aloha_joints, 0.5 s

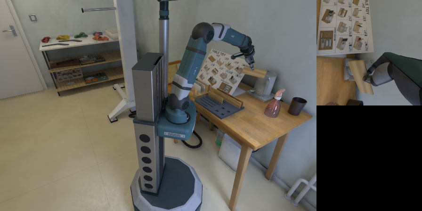R joints -47 14 97 21 -42, 488 439 1030, 50 -6 -87, 19 98 4, 0, tips 16 40 124, 16 56 126, 6 45 62. Torso joints 499. Base. Camera 147 -781 1475, -21 80 -56, 97 24 -2
[-0.816, 0.240, 1.688, 0.373, -0.734, 0.00, 0.016, 0.040, 0.124, 0.016, 0.056, 0.126, 0.006, 0.045, 0.062, 0.499, 0.000, 0.000, 0.000]

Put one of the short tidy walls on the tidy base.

[-1.022, 0.238, 1.691, 0.369, -0.726, 0.00, 0.016, 0.049, 0.121, 0.018, 0.045, 0.122, 0.006, 0.045, 0.062, 0.499, 0.000, 0.000, 0.000]
